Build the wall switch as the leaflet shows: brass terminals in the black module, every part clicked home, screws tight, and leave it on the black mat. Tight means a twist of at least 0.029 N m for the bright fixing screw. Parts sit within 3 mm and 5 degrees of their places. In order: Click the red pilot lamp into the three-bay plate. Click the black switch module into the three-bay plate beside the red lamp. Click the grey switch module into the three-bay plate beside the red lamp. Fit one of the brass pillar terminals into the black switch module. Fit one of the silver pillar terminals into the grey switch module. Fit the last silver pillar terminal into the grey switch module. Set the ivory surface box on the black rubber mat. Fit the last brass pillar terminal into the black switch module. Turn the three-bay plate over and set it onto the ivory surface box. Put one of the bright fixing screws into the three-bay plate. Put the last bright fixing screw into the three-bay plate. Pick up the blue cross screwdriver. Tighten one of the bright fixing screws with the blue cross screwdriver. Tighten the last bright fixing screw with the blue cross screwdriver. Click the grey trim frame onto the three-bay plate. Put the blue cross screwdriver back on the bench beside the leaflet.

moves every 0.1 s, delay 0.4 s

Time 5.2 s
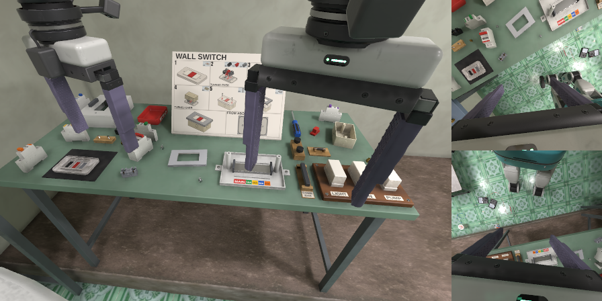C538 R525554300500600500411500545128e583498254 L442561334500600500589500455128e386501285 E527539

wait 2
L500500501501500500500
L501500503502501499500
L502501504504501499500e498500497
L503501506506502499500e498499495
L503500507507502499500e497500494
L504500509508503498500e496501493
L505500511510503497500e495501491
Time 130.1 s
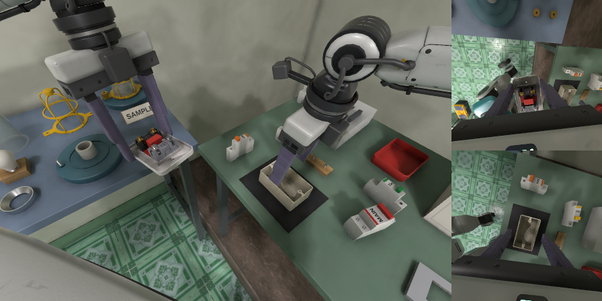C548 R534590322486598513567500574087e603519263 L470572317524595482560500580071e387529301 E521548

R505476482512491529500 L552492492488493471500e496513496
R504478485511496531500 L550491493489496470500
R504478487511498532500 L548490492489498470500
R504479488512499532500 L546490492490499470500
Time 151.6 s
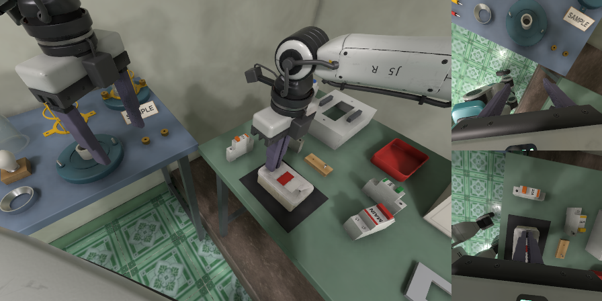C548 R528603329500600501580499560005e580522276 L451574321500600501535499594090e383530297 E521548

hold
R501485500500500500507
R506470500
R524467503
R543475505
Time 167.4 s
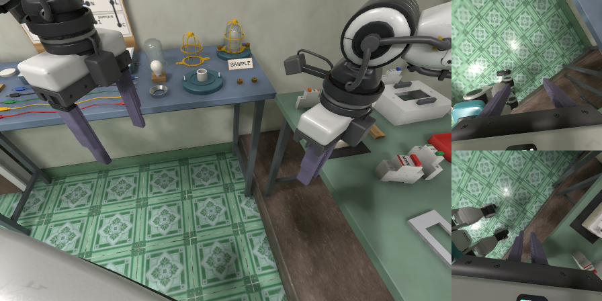C548 R541589312500600500577500563017e598513265 L451573321500600500535500594090e384529298 E521548

L499500501 B483500482
R499500502 B493500492
L499501500 B503500492
B515500481
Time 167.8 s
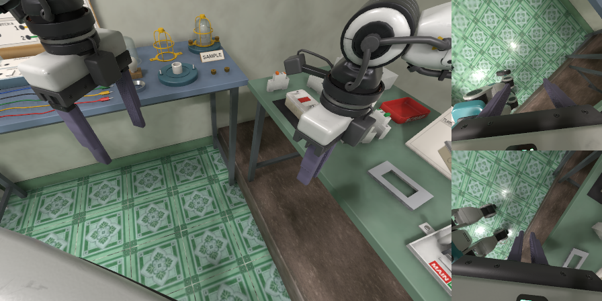C548 R541589312500600500577500563017e598513265 L451573321500600500535500594090e384529298 E521548

L501501501 B527499465
R502502501 L503500502 B537498451
B544497440
L501500501 B548497434
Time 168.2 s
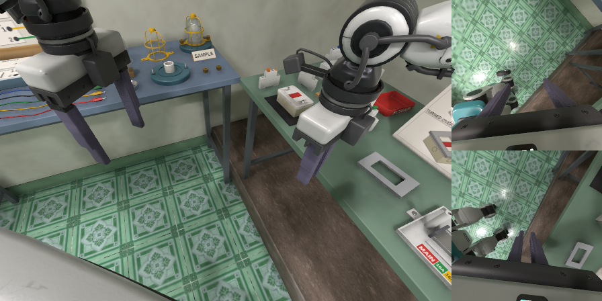C548 R541589312501600500577499563017e598513265 L451573321500600501535499594090e384530298 E521548

R501500500 B550497431
B549497433
L501500500 B545497439
B538498448
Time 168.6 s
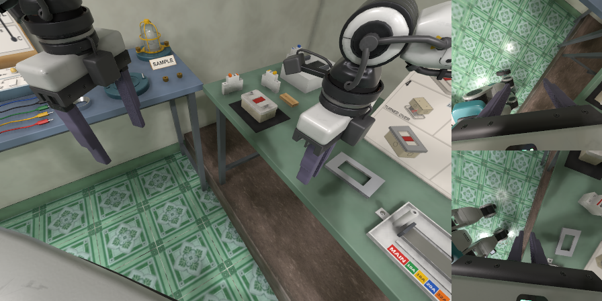C548 R541589312500600500577500563017e598513265 L451573321500600500535500594090e384529298 E521548

B529499460
B518500475
R498499499 L498500498
hold
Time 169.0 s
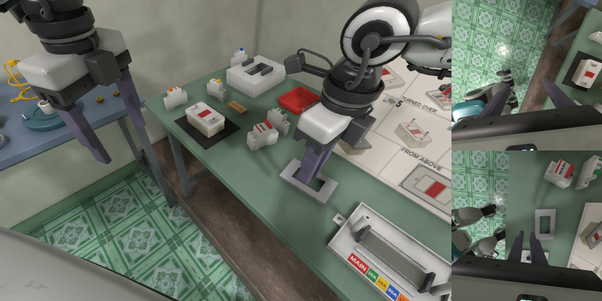C548 R541589312500600500577500563017e598513264 L451573321500600500535500594090e384529297 E521548

L498499498
hold
hold
hold
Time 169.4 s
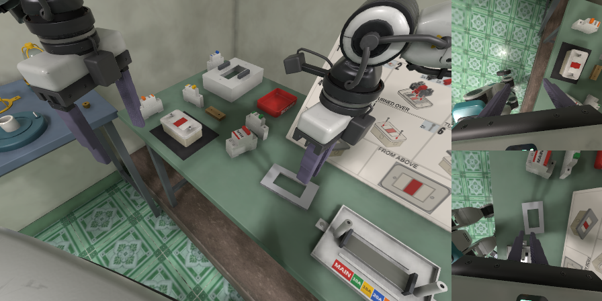C548 R540589312500600500577500563017e598513265 L451573321500600500535500594090e384529298 E521548

hold
E497500
E480500
E450500
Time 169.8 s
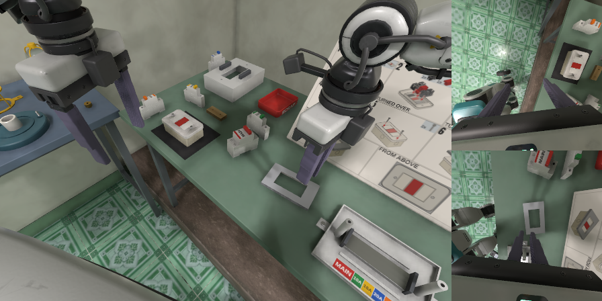C548 R540589312500600500577500563017e598513265 L451573321500600500535500594090e383529297 E521548

E416500
E389500
E377500
E382500
E403500
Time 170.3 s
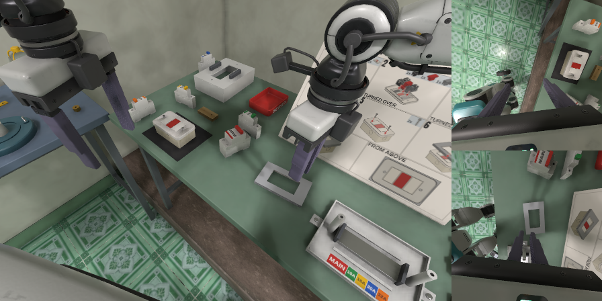C548 R530589316500600500569500572017e593513276 L440573314500600500523500597090e376529283 E514548

E437500
hold
hold
hold
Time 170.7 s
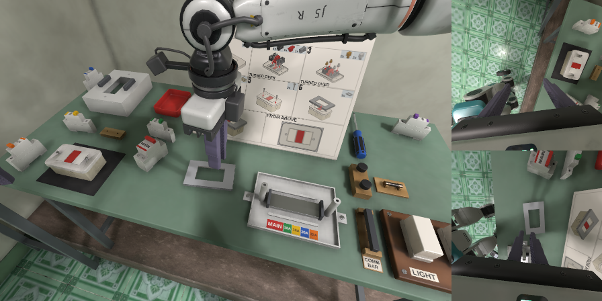C548 R484589320500600500525500597017e559513316 L407573274500600500473500596090e366529216 E484548

hold
hold
hold
R512500507499504501503
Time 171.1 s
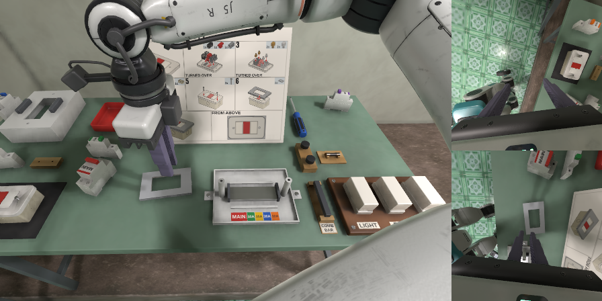C548 R470589317500600500509500600017e544513324 L401573259500600500458500591090e370529194 E475548

R526500516498509501500
R538500524497513502500
R545500527497516502500
R548500529497517503500
R549500530497517503500
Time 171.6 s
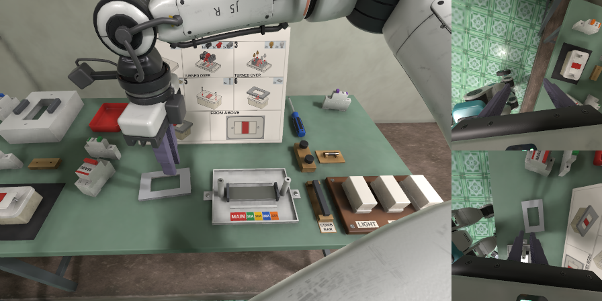C548 R476589320499600499516501599017e551513325 L401573259500600500458500591090e370529194 E475548

R550500531497517503500e551507489
R550500531497517503500e547507486
R549500531497517503500e544509484
R549500531498517503500
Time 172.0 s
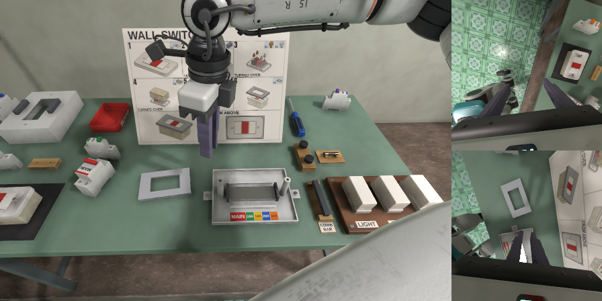C548 R496589332493600495540507592020e575517324 L401573259500600500458500591090e370529194 E475548

R549500532498518503500
R549499532499518503500
R549500532499517504500
R550500532499517504500
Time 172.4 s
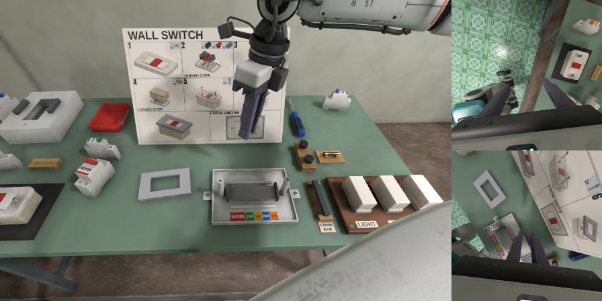C548 R518589346486599493561514578020e594521317 L401573259500600500458500591090e370529194 E475548

R550500532499517503500
R548500534500517503500
R542500540501518504500e504501497
R533499547501519505500e495498504
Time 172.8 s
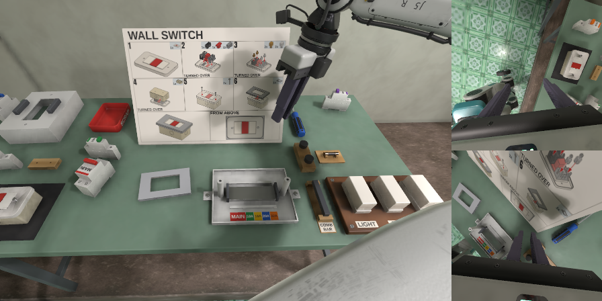C548 R540589360478597496579520558020e607526310 L401573259500600500458500591090e370529194 E475548

R516499554501519505500e480496517
R500502557501519504500
R491513552502519503500
R489525542503519504500
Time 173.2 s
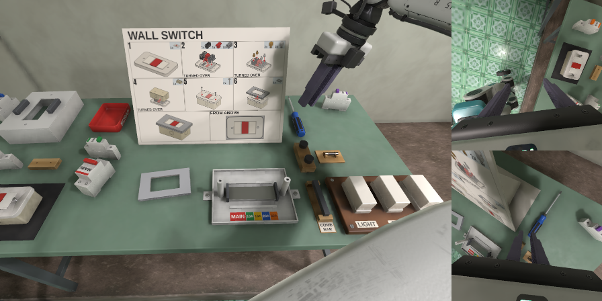C548 R558588378471596502590526535020e609528308 L401573259500600500458500591090e370529194 E475548

R493531524503515503500
R496529510502511502500
R498518502
hold
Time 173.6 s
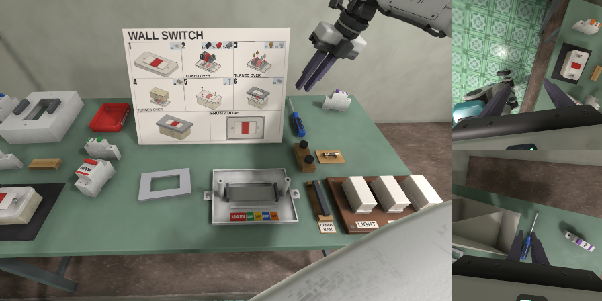C548 R557596401466593514594533506020e596529318 L401573259500600500458500591090e370529194 E475548

R499501500501500500500
R499500500
hold
hold
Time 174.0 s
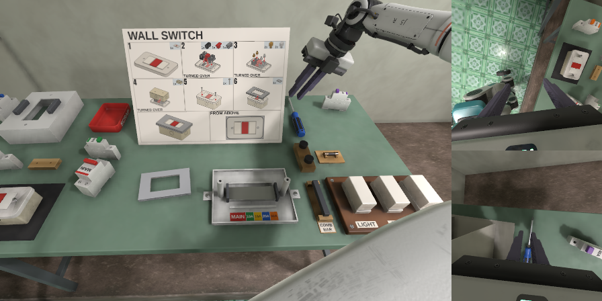C548 R556602402466593517594534500020e597532318 L401573259500600500458500591090e370529194 E475548

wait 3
R502510498500499500495
R503519496
R503520497
R501516499500499500500
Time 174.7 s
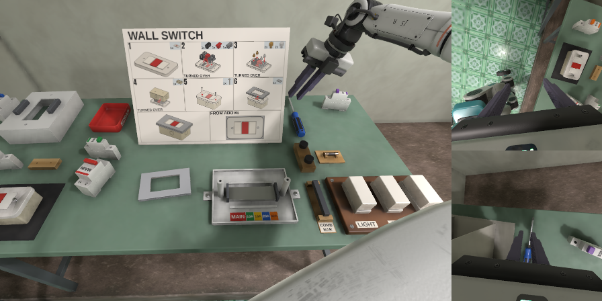C548 R556602402466593518594534500020e597532317 L401573259500600500458500591090e370529194 E475548

R498513501
R496511502500500500485
R497506501
hold
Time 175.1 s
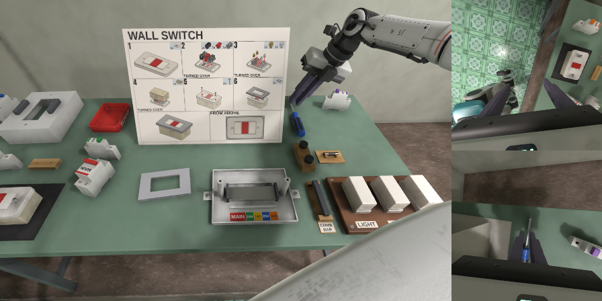C548 R557609401466593517594534501015e598535317 L401573259500600500458500591090e370529194 E475548

R500503500
hold
hold
R500488500
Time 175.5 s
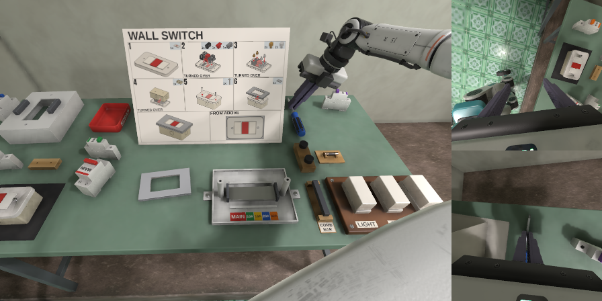C548 R556612401466592517594534501004e597536318 L401573259500600500458500591090e370529194 E475548

R500472500
R499455500
R500448496
R501452482e517480486
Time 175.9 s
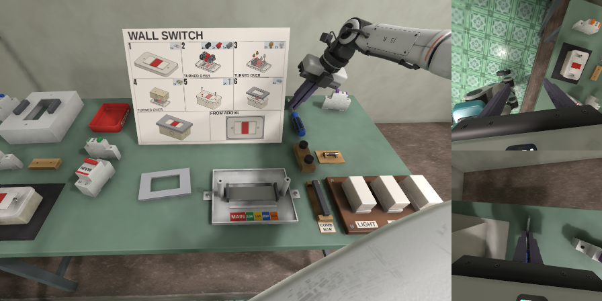C548 R556611401466593517594534501004e597536318 L401573259500600500458500591090e370529194 E475548

R501463465
R501479451
R501493443
R501500440
